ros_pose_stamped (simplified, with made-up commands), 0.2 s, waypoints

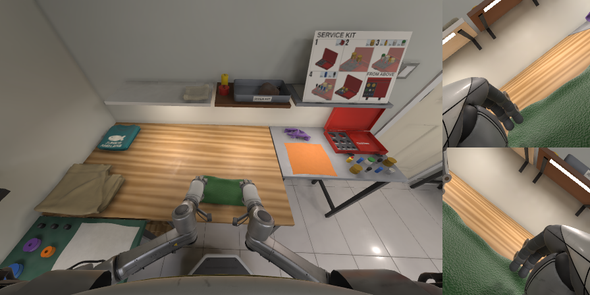R 455 -112 35, 40 2 -91, 91 6 40, 44, tips 14 21 134, 25 81 135, 7 81 135, -11 82 132. L 475 91 35, 40 -5 -91, -90 12 -41, 45, tips 14 -20 134, 25 -81 135, 6 -81 135, -11 -82 131. Base. Head 0 48. Camera 131 0 738, 67 0 -75, 0 -100 0
right_pose: {position: {x: 0.4554, y: -0.1119, z: 0.0349}, orientation: {x: 0.671, y: 0.712, z: 0.149, w: 0.143}}
right_gripper: {position: 0.0444}
right_thumb: {thumb_x: 0.0136, thumb_y: 0.0206, thumb_z: 0.1341}
right_index: {index_x: 0.0248, index_y: 0.0813, index_z: 0.1353}
right_middle: {middle_x: 0.0065, middle_y: 0.0811, middle_z: 0.1352}
right_ring: {ring_x: -0.0113, ring_y: 0.0819, ring_z: 0.1317}
left_pose: {position: {x: 0.4748, y: 0.0913, z: 0.0353}, orientation: {x: -0.644, y: 0.736, z: -0.157, w: 0.137}}
left_gripper: {position: 0.0446}
left_thumb: {thumb_x: 0.0136, thumb_y: -0.0205, thumb_z: 0.1341}
left_index: {index_x: 0.0250, index_y: -0.0813, index_z: 0.1352}
left_middle: {middle_x: 0.0065, middle_y: -0.0812, middle_z: 0.1352}
left_ring: {ring_x: -0.0114, ring_y: -0.0817, ring_z: 0.1314}
base: {forward: 0.0000, left: 0.0000, turn_left: 0.000}
head: {pan: -0.002, tilt: 0.839}

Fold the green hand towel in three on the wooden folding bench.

right_pose: {position: {x: 0.4552, y: -0.1119, z: 0.0322}, orientation: {x: 0.671, y: 0.712, z: 0.149, w: 0.142}}
right_gripper: {position: 0.0445}
right_thumb: {thumb_x: 0.0137, thumb_y: 0.0201, thumb_z: 0.1342}
right_middle: {middle_x: 0.0065, middle_y: 0.0804, middle_z: 0.1352}
left_pose: {position: {x: 0.4745, y: 0.0913, z: 0.0326}, orientation: {x: -0.644, y: 0.736, z: -0.157, w: 0.137}}
left_gripper: {position: 0.0447}
left_thumb: {thumb_x: 0.0137, thumb_y: -0.0200, thumb_z: 0.1342}
left_index: {index_x: 0.0250, index_y: -0.0806, index_z: 0.1352}
left_middle: {middle_x: 0.0065, middle_y: -0.0806, middle_z: 0.1352}
left_ring: {ring_x: -0.0114, ring_y: -0.0809, ring_z: 0.1314}
head: {pan: 0.007, tilt: 0.831}
